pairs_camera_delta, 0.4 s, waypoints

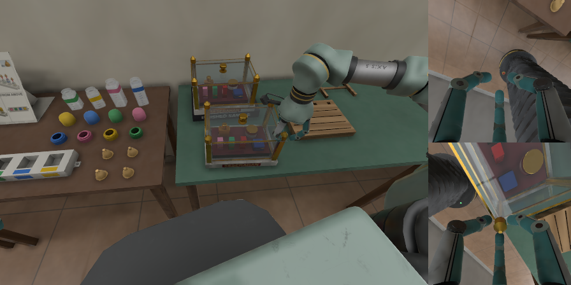R 229 -27 606, 0 62 79, 79 -48 37, 33, tips 0 -24 146, 21 12 146, -22 12 146. L -418 173 327, 0 62 79, 46 -70 55, 34, tips 0 25 146, 21 -13 147, -22 -13 147. Base. Camera 637, 0 -62 -79

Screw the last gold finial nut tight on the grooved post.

R: position x=+0 y=+1 z=+0 rotation rx=+0.0 ry=-25.2 rz=-32.1 grip=-9 thumb thumb_x=+0 thumb_y=+4 thumb_z=+0 index index_x=-4 index_y=-2 index_z=+0 middle middle_x=+4 middle_y=-2 middle_z=+0 | L: position x=+0 y=+0 z=+0 thumb thumb_x=+0 thumb_y=+0 thumb_z=+0 index index_x=+0 index_y=+0 index_z=+0 middle middle_x=+0 middle_y=+0 middle_z=+0 | base forward=+0 left=+0 turn_left=+0.0
